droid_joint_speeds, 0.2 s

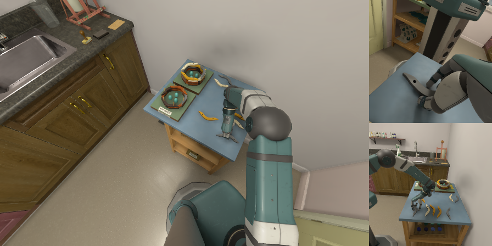R joints -58 61 72 88 -148, 330 371 15, 19 -30 -93, -84 -54 0, 14, tips 15 27 124, 15 67 126, 6 44 74. Torso joints 608. Base. Head 62 63. Camera -30 229 740, 21 40 -89, 88 -47 0

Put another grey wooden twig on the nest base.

[0.01, 0.00, 0.01, -0.01, 0.00, 0.87, -0.002, 0.018, 0.003, -0.004, -0.018, 0.000, 0.000, 0.000, 0.000, 0.001, 0.000, 0.000, 0.00, 0.00, 0.00]
